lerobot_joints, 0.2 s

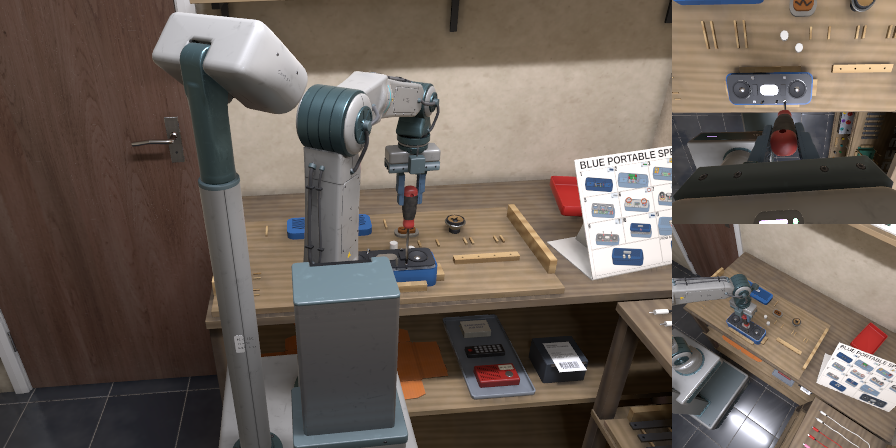R joints 22 -4 -12 110 0 74 143, 354 -200 256, -1 2 -100, 5 -100 -2, 31. Torso joints 412. Base. Camera -734 58 820, 87 -7 -49, -10 -99 -2
{"j1.pos": 21.5, "j2.pos": -3.5, "j3.pos": -12.4, "j4.pos": 110.2, "j5.pos": -0.2, "j6.pos": 74.4, "j7.pos": 143.1, "grip.pos": 28, "t1.pos": 412.4, "forward.pos": 0.0, "left.pos": 0.0, "turn_left.pos": 0.0}

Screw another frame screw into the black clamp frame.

{"j1.pos": 21.4, "j2.pos": -3.9, "j3.pos": -12.3, "j4.pos": 109.7, "j5.pos": -0.6, "j6.pos": 74.9, "j7.pos": 142.7, "grip.pos": 0, "t1.pos": 412.3, "forward.pos": 0.0, "left.pos": 0.0, "turn_left.pos": 0.0}
